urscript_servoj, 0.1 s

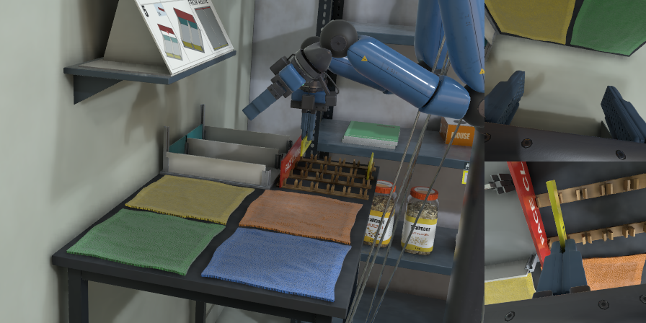R joints -22 -10 117 1 -107 -68, 347 -104 958, 0 1 -100, -100 -1 0, 4. L joints 12 -27 144 9 -72 -11, 403 250 1097, 71 0 -71, 0 100 1, 94. Torso joints 822. Base. Camera 83 1574 1395, 24 -92 -30, -96 -27 6
servoj([-0.3889, -0.1716, 2.0458, 0.0114, -1.8717, -1.1929]) # right
rq_move(244) # right
servoj([0.2034, -0.4723, 2.5083, 0.1504, -1.2613, -0.1980]) # left
rq_move(0) # left
set_torso([0.822])
set_base([0.000, 0.000, 0.0000])

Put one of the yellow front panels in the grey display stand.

servoj([-0.3445, -0.0906, 1.9699, 0.0193, -1.8732, -1.2349]) # right
servoj([0.2040, -0.4724, 2.5082, 0.1512, -1.2612, -0.1984]) # left
set_base([0.000, 0.000, -0.0002])
